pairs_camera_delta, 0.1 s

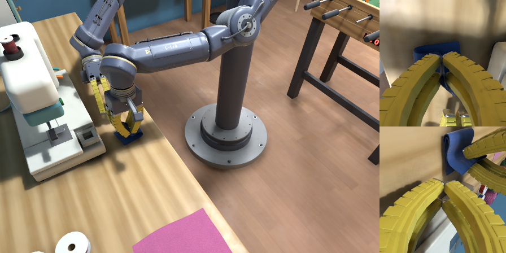R -265 -48 905, 29 96 -1, 23 -8 -97, 0. L -193 12 868, -8 71 70, -78 39 -48, 1. Camera 1445, 0 -67 -75

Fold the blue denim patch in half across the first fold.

R: position x=+0 y=+0 z=+0 | L: position x=-2 y=+1 z=-1 grip=+16
